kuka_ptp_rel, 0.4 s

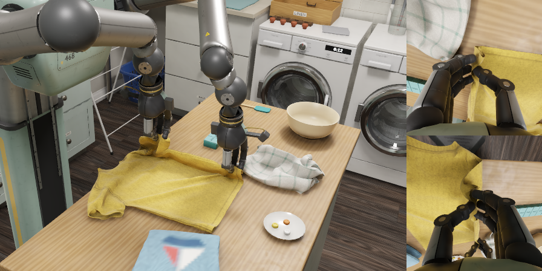R joints 111 19 -105 128 -61 8 103, 363 9 95, -2 18 -98, -11 98 19, 0, tips 0 -7 143, 23 5 145, 0 11 147, -23 5 145. L joints 112 -2 -129 80 -63 25 -96, 582 41 50, 4 15 -99, 10 -98 -15, 1, tips 0 7 143, 23 -6 145, 0 -11 147, -23 -6 145. Torso joints 743. Base. Camera 926 -889 708, -37 79 -50, 89 45 6

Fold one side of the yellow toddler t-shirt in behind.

R: PTP_REL {A1 -3.00, A2 12.56, A3 -4.17, A4 3.71, A5 5.97, A6 -3.00, A7 -18.08}
R: GRIP(0.1)
R: SET_thumb({thumb_x 0.0, thumb_y 1.1, thumb_z -0.3})
L: PTP_REL {A1 -2.74, A2 -5.65, A3 0.68, A4 -6.01, A5 -5.50, A6 -0.97, A7 -1.25}
L: GRIP(0.5)
SET_torso({t1 1.2})
